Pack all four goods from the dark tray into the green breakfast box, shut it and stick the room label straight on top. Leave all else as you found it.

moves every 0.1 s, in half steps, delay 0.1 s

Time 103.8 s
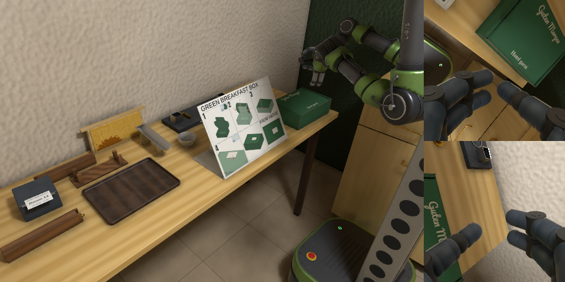C535 R608629604423551539469418548024t500479645i512520646m488520646e703601529 L606630549507591540515460590004t500511645i512490646m488490647e628596430

R470462493526454493500
R470462493524454493500
R470460493526454493500
R472460491526454493500
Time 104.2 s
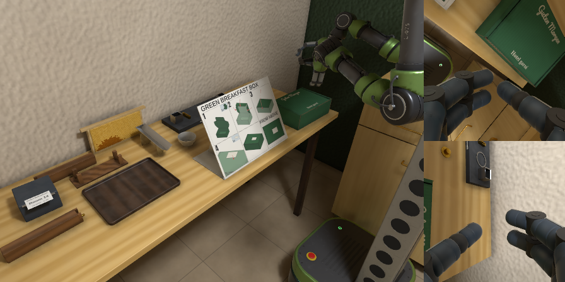C535 R603623603417550526457414527024t500479645i512520646m488520646e699601532 L606630549507591540515460590004t500511645i512490646m488490647e628596430

R474462491524456493500
R482472493518468495500
hold
hold
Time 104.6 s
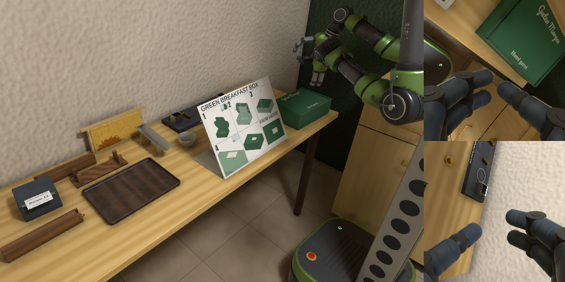C535 R599618602415550515451413509024t500479645i512520646m488520646e696600536 L606630549507591540515460590004t500511645i512490646m488490647e628596430

hold
R500498498 L502500498
hold
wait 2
R502498498 B501501501
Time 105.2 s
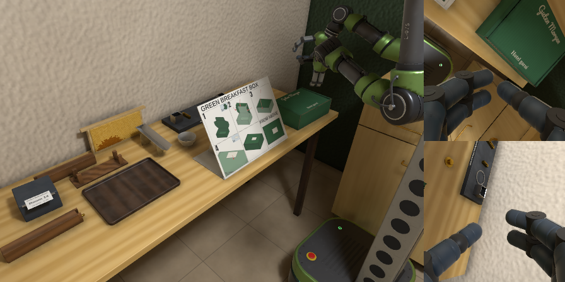C535 R599618601414550514451413508024t500479645i512520646m488520646e696600536 L606630549507592540515460590004t500511645i512490646m488490647e628596430

B503505502
B505510505
B508516508
B511522511
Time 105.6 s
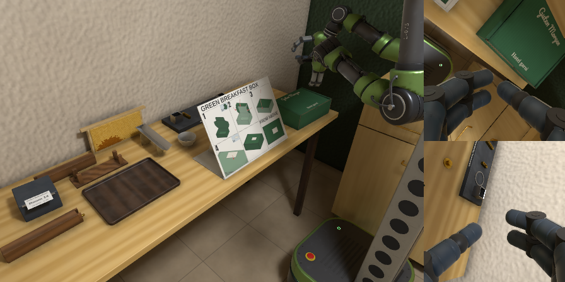C535 R596618600414549513451413508024t500479645i512520646m488520646e691600535 L604630548506592540515460590004t500511645i512490646m488490647e625596428

B515528513
B517533516
B520538518
B522543520
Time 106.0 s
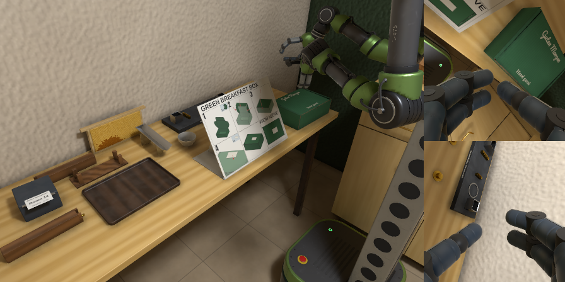C535 R577618593414550510451413505024t500479645i512520646m488520646e674600532 L587630541505592540511460591004t500511645i512490646m488490647e612596422

B524547522
B525551525
B527555527
B529558528
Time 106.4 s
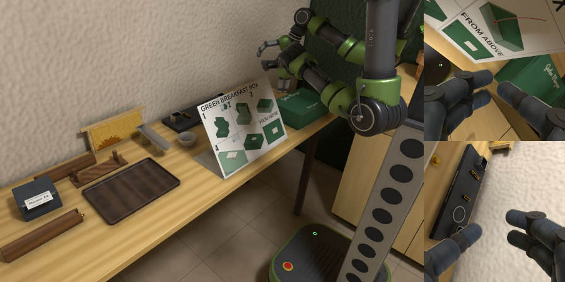C535 R548618581413550504450413502024t500479645i512520646m488520646e648600526 L561630530502592540505460591004t500511645i512490646m488490647e594596412

B531561529
B532564531
B533566532
B533567532
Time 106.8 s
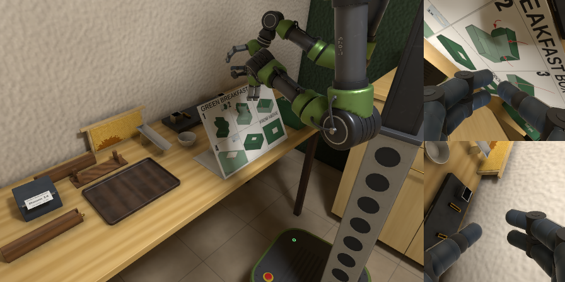C535 R511618562413550496450413498024t500479645i512520646m488520646e615600516 L529630512499592540497460591004t500511645i512490646m488490647e571596398

B534568532
B534568533
B534568533
B533568533
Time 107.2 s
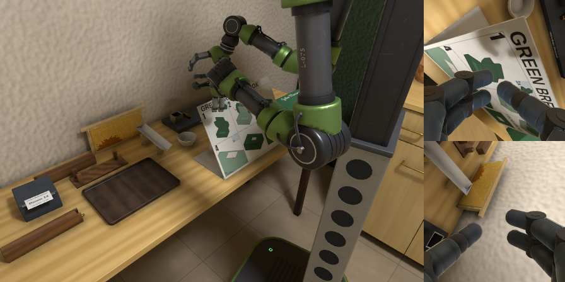C535 R473618538414550488451413493024t500479645i512520646m488520646e581600502 L496630490495591540488460591004t500511645i512490646m488490647e549596380

B533567532
B533565532
B532563531
B530561529
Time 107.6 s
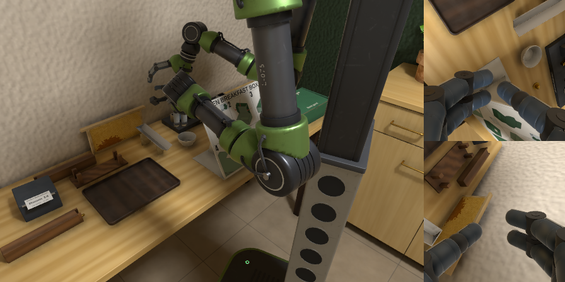C535 R438618510416550480452413488024t500479645i512520646m488520646e550600485 L465630465491591539480460589004t500511645i512490646m488490647e529596361

B529558527
B528555526
B526551525
B523546523
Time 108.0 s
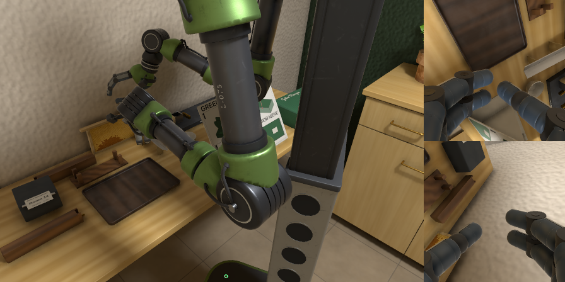C535 R411618484417550474453413485024t500479645i512520646m488520646e525600469 L441630441488591539473460587004t500511645i512490646m488490647e514596343

B521542520
B519537518
B517532516
B514527513
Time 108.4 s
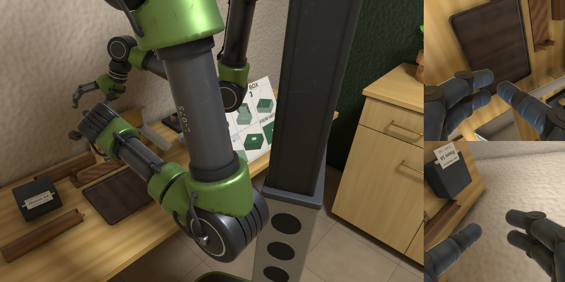C535 R392618464419550469454413482024t500479645i512520646m488520646e508600457 L425630423486591538468459585004t500511645i512490646m488490647e504596330

B511522510
B508516508
B506510505
hold
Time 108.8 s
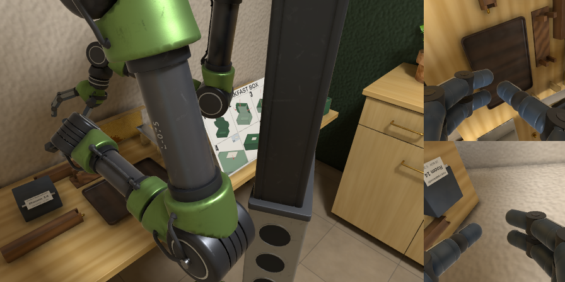C535 R384618454420550467454413480024t500479645i512520646m488520646e501600451 L418631414485591538465459584004t500511645i512490646m488490647e500596324

hold
hold
hold
hold
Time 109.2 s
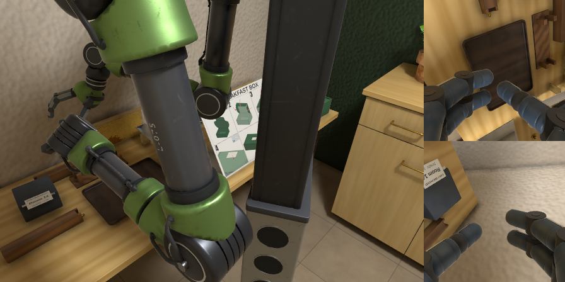C535 R384618454420550466454413481024t500479645i512520646m488520646e500600450 L418630414485591537465460585004t500511645i512490646m488490647e499596324

hold
R496540484
R494580471
R496616460500498500500
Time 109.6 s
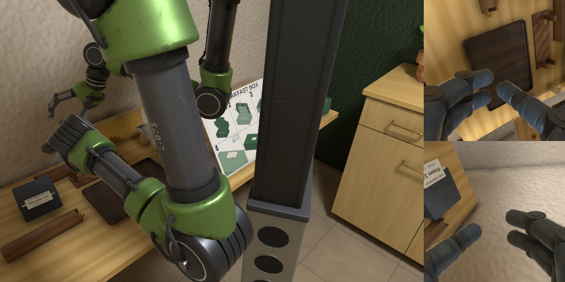C535 R383621453420550466454413481024t500479645i512520646m488520646e501600450 L417631414485591537465460585004t500511645i512490646m488490647e499596324

R495628458500498500500
R497632454
R495634453500498500500
R498634452
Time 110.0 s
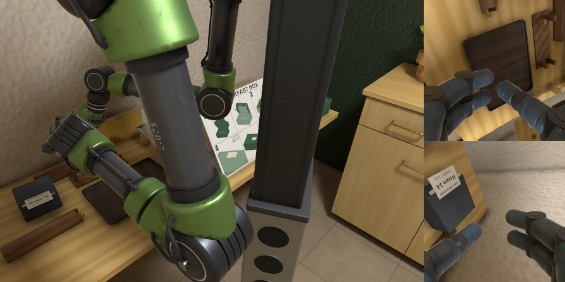C535 R382640447420550466454413480024t500479645i512520646m488520646e503601449 L418630414485591537465460585004t500511645i512490646m488490647e499596324

R500634453500498500500
R502634453
R503628455501498498500
R505594468
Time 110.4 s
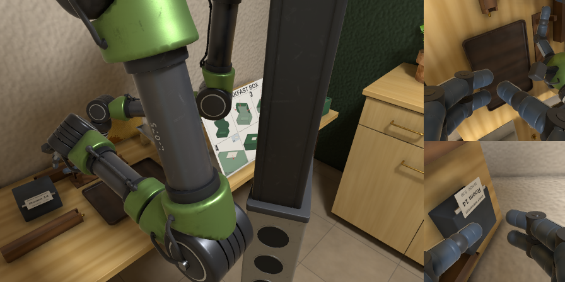C535 R381661439421550465455413480024t500479645i512520646m488520646e501600449 L417630414485592537465460585004t500511645i512490646m488490647e499596324

R504554481
hold
hold
hold
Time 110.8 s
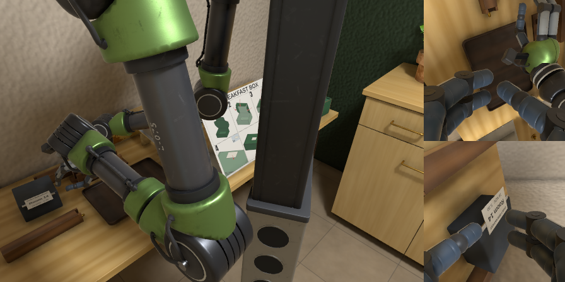C535 R381671436421550465454414479024t500479645i512520646m488520646e499600449 L417630414485591537465460585004t500511645i512490646m488490647e499596324

R503498499
hold
hold
R502498501
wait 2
R490520497494500515500
R480542495487500530500
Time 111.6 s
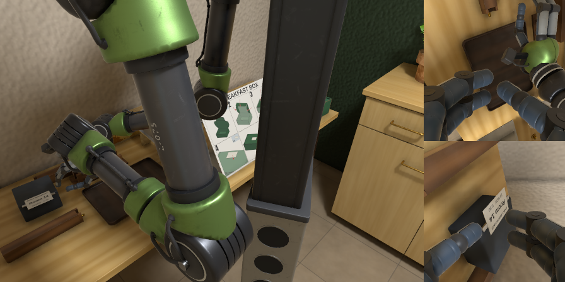C535 R381671436421550465454414479024t500479645i512520646m488520646e499600449 L417630414485591537465460585004t500511645i512490646m488490647e499596324

R469558493483500541500
R466560494481502544500
R463548496485502537500
R462536498489504531500
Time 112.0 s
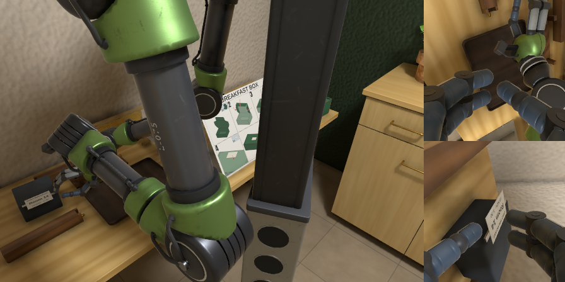C535 R376679435413530460472405488024t500479645i512520646m488520646e491599450 L418630414485591537465460585004t500511645i512490646m488490647e499596324

R460522497492504521500
R461512495495502513500
R473506495
hold
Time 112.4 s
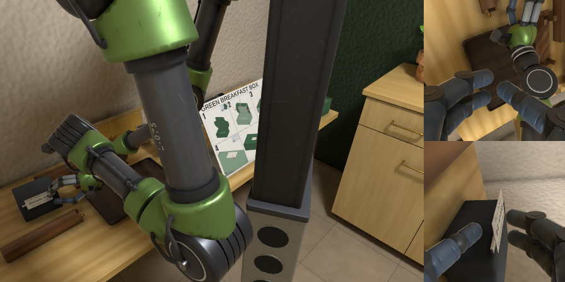C535 R369682434410518460484402493024t500479645i512520646m488520646e480596451 L417630414485591537465460585004t500511645i512490646m488490647e499596324

hold
Rt500504500i500496500m500496500
R500498500t500505500i500495500m500495500
Rt500505500i500495500m500495500
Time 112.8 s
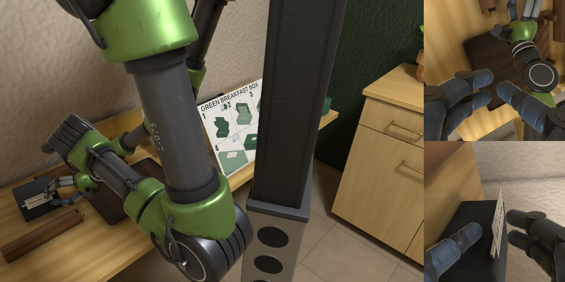C535 R368682434410517460484402493020t500481645i512518647m488518647e478596451 L418630414485591537465460585004t500511645i512490646m488490647e499596324

Rt500505500i500495500m500495500
Rt500505500i500495500m500495500
Rt500505500i500495500m500495500
Rt500505500i500495500m500495500
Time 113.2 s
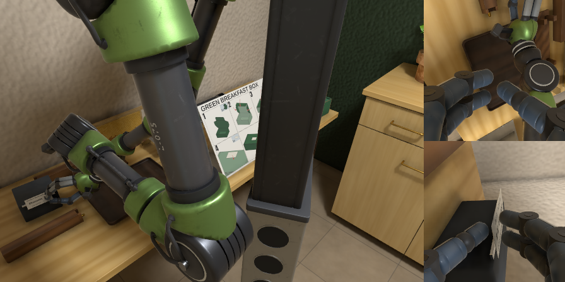C535 R368682434410517460484402493008t500487645i512512647m488512647e478596451 L418630414485591537465460585004t500511645i512490646m488490647e499596324

Rt500505500i500495500m500495500
Rt500505500i500495500m500495500
Rt500501500i500499500m500499500
Rt500504498i500497498m500496498
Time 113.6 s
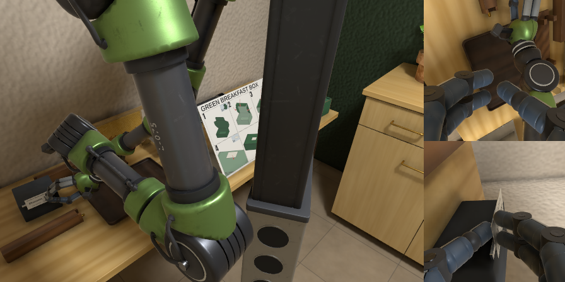C535 R368682434410517460484402493000t500492646i512507647m488508647e478596451 L418630414485591537465460585004t500511645i512490646m488490647e499596324

Rt500508495i500494496m500493496
Rt500510495i500493496m500492496
R503496499
R502494501497500498500i500494498m500492497
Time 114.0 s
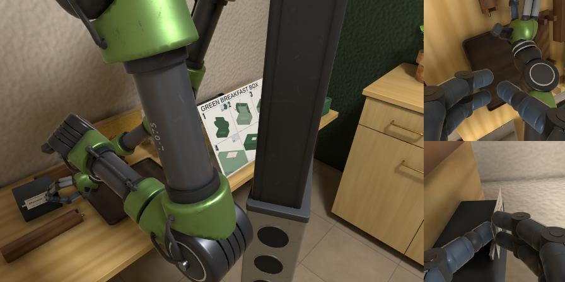C535 R368682434410517460484402493000t500493644i512506645m488507646e478596451 L417630414485591537465460585004t500511645i512490646m488490647e499596324

R500492500495500497500
R498490499493500496500
R497488501493500496500
R496486500494500494500
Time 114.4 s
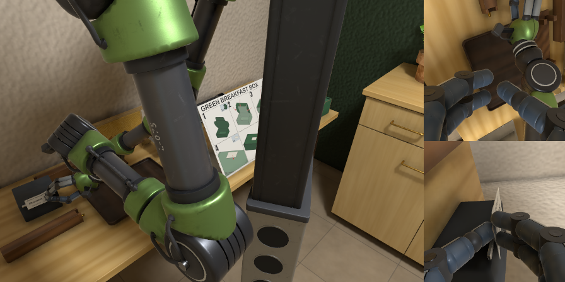C535 R368681434410518460482402495000t500493644i512505646m488507646e478596451 L418630414485591537465460585004t500511645i512490646m488490647e499596324

R493484500492500493500
R490482501491500492500
R487478502489500491500
R486474504487502490500
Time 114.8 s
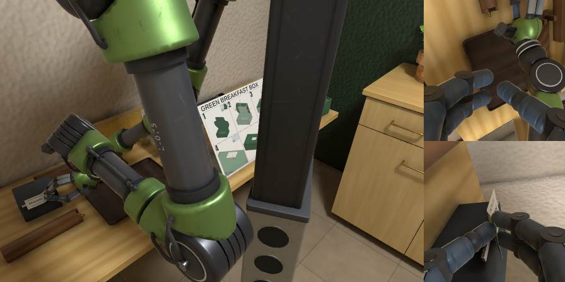C535 R367680433411520459478402499000t500493645i512506646m488508647e479596451 L418630414485591537465460585004t500511645i512490646m488490647e499596324

R484472504485502491500
R482468503485502491500
R478454498
R475440495492500498500
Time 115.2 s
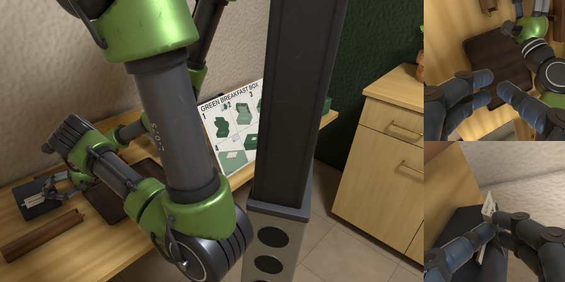C535 R366677434412522458472404507000t500492645i512506647m488508647e479596452 L418630414485591537465460585004t500511645i512490646m488490647e499596324

R476432490m500491496
R487434490500498500500t500506498i500493497m500495498
R501436503509488505500t500502499i500496498m500498499
R519442518517476510500
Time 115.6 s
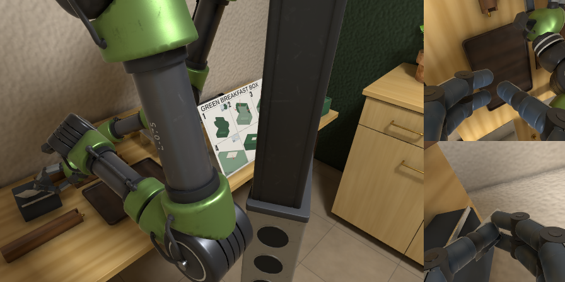C535 R362667433413522457472404508000t500496644i512505646m488504646e482597451 L417630414485591537465460585004t500511645i512490646m488490647e499596324

R533446531524468514500
R540446535526464515500
R543448537528462516500
R544446535529460517500t500504498i500496498m500495497
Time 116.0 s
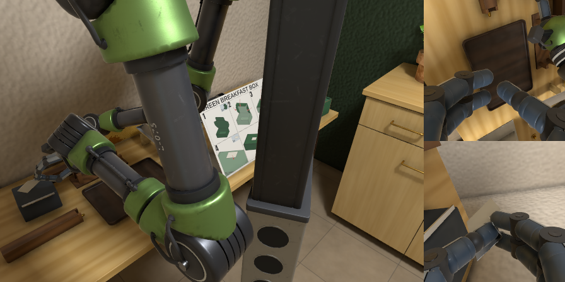C535 R366659437419522446478403492000t500495644i512505645m488505646e488599452 L418630414485591537465460585004t500511645i512490646m488490647e499596324

R544446535529460517500t500505498i500495498
R544444535529462517500t500506498i500494498
R544444535529462517500m500495498
R546444536530462516500
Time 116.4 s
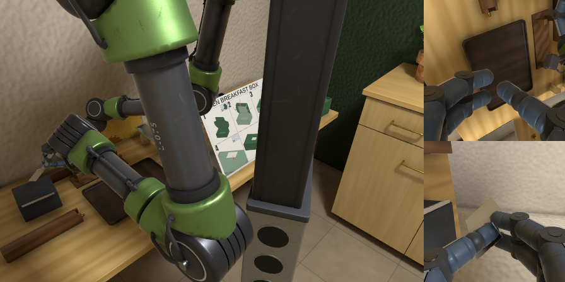C535 R373650442430525434490404474000t500496644i512505646m488504645e493599453 L418630414485591537465460585004t500511645i512490646m488490647e499596324

R546442536530462516500i500493497m500494498
R547444535530462516500
R547442535530462516500
R547442535530462516500
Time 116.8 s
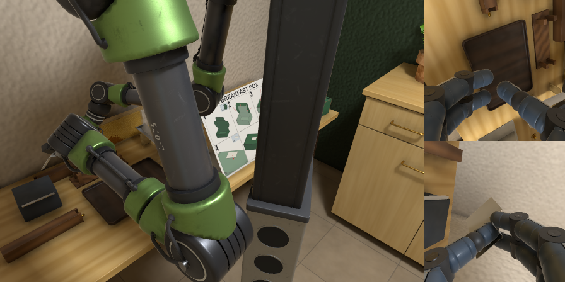C535 R380642447442531425505409458000t500496644i512505646m488504646e495600453 L418630414485591537465460585004t500511645i512490646m488490647e499596324

R549442536530462516500
R550442534530462516500
R550440534530462516500
R550440534530462516500
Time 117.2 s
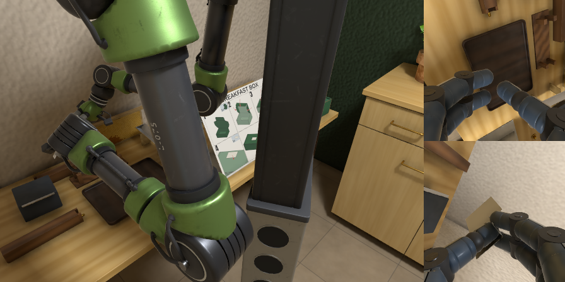C535 R388633453454540421522419446000t500496644i512505646m488504646e497600454 L418630414485591537465460585004t500511645i512490646m488490647e499596324

R551440535531462514500
R551440535531462514500
R552440533531462514500
R551440532530462516500
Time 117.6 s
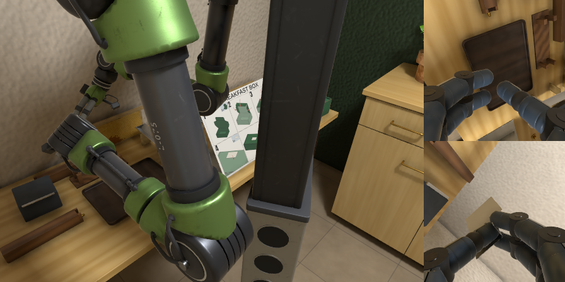C535 R396624458467550420540431440000t500496644i512505646m488504646e497600454 L418630414485591537465460585004t500511645i512490646m488490647e499596324

R551440532530462516500
R551440532531462514500
R552440531531462514500
R550442530530464513500
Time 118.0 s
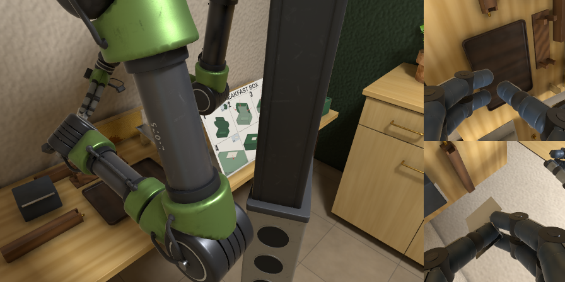C535 R404615464478561424557445439000t500496644i512505646m488504646e497600455 L418630414485591537465460585004t500511645i512490646m488490647e499596324

R536458521522472510500
R522474513
hold
hold
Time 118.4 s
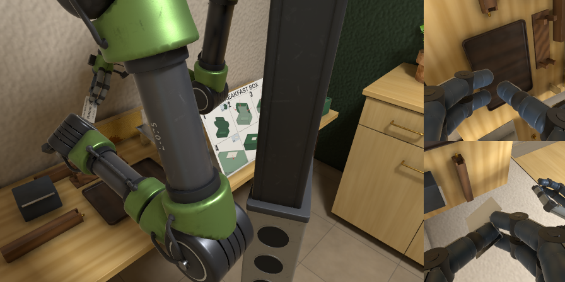C535 R409610467485569429568455442000t500496644i512505646m488504646e496600456 L418630414485591537465460585004t500511645i512490646m488490647e499596324

hold
hold
B499499499
B497495498
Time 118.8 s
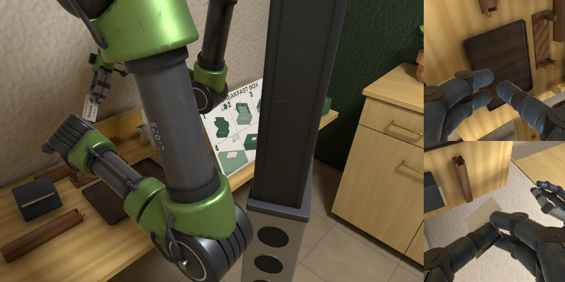C535 R409609467485569429569455442000t500496644i512505646m488504646e496600456 L418630414485592537465460585004t500511645i512490646m488490647e499596324

B495489496
B492484494
B489478491
B485473488
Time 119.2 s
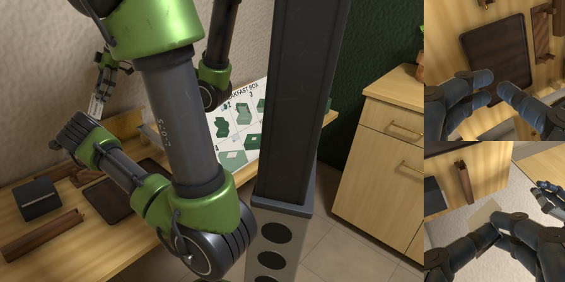C535 R415609474484569430567455441000t500496644i512505646m488504646e502600461 L423631420486591538467459585004t500511645i512490646m488490647e503596329

B483468486
B480463484
B478458483
B475454481
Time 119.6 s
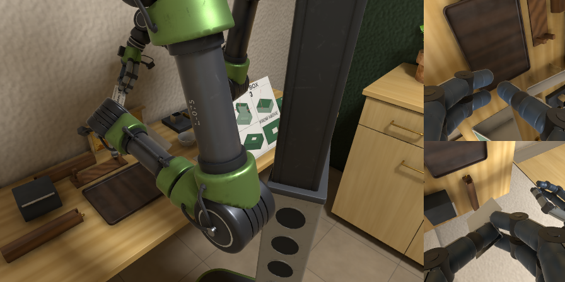C535 R432609490481569430565455438000t500496644i512505646m488504646e518600473 L436630436487591538470460587004t500511645i512490646m488490647e513596342

B473451479
B471447477
B470443475
B468440474
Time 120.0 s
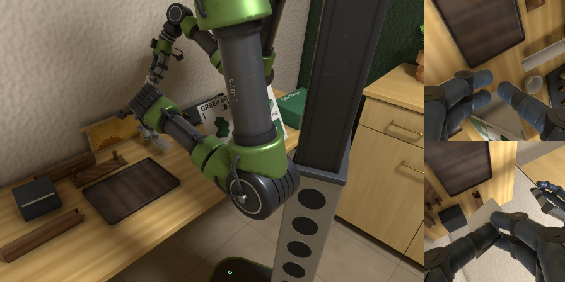C535 R456609512477569432561455434000t500496644i512505646m488504646e541600490 L458630458490591539476460588004t500511645i512490646m488490647e527596359

B466438474
B465437473
B464435472
B464434471
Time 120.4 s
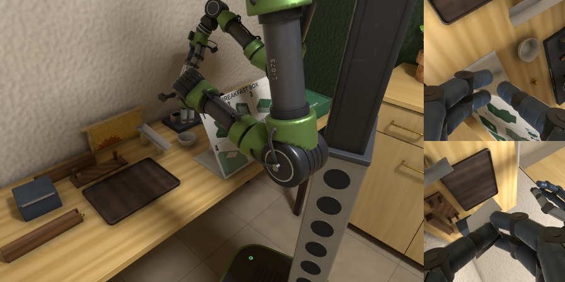C535 R488609537471569434555455430000t500496644i512505646m488504646e571600508 L485630483493592540483460590004t500511645i512490646m488490647e547596379

B463433471
B463433471
B463433472
B464434472
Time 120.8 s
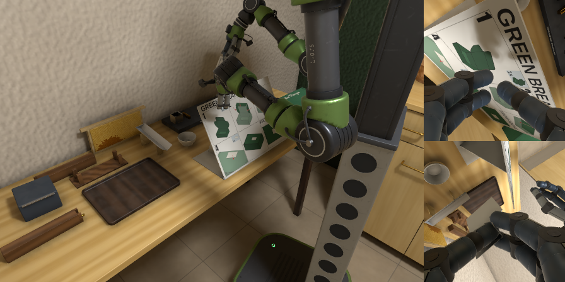C535 R524609561466569436549455425000t500496644i512505646m488504646e604600525 L516630507496592540491460591004t500511645i512490646m488490647e569596398

B465435472
B466437473
B467439474
B468442475
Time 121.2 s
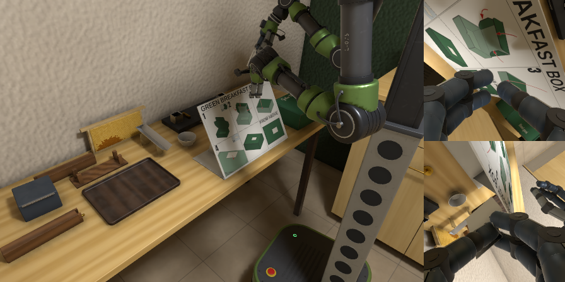C535 R560609580461569439543455422000t500496644i512505646m488504646e636600538 L548630527499592540498460592004t500511645i512490646m488490647e591596414

B470445476
B472448478
Rt500505498i500492496 B474451479
B476456481
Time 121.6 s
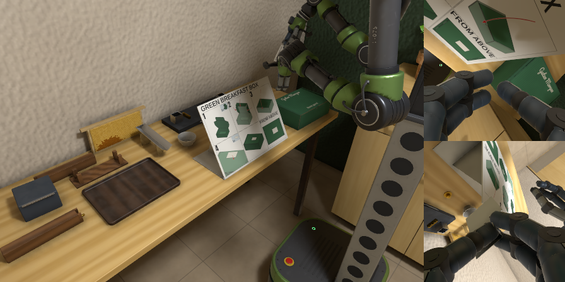C535 R590609594457569442538455419000t500496644i512504646m488504646e664600547 L575630542502592540504460591004t500511645i512490646m488490647e611596426

B479461483
B482465485
B484470487
B487475490
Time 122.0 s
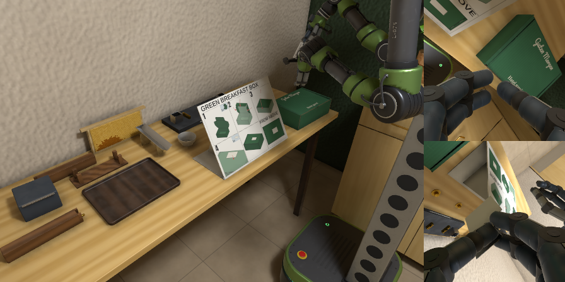C535 R612609602454569444534455417000t500495644i512504645m488504646e683600552 L594630551504592540508460591004t500511645i512490646m488490647e624596434

B490481492
B493486494
R496500496 B495492496
hold
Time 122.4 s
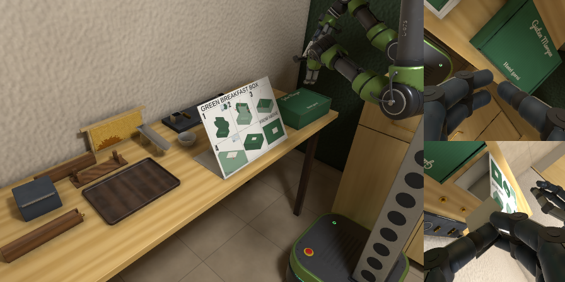C535 R621609605453569445533455417000t500495644i512504645m488504646e691600554 L602630555504592540510460591004t500511645i512490646m488490647e630596437

hold
hold
hold
hold
